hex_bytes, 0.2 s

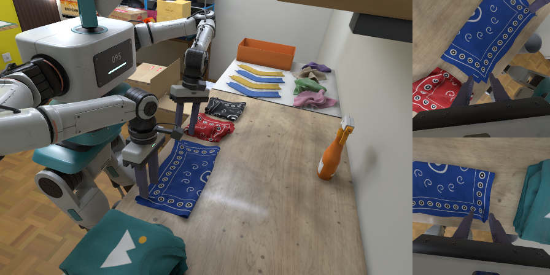R -111 552 520, 4 100 -1, -33 0 -94, 44. L -32 549 793, -8 98 -20, -86 -17 -49, 45. Base. Camera 1466, 5 58 81, 100 -9 0

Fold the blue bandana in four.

86872B756800800800A787C47997327D389C8F7A59800800800
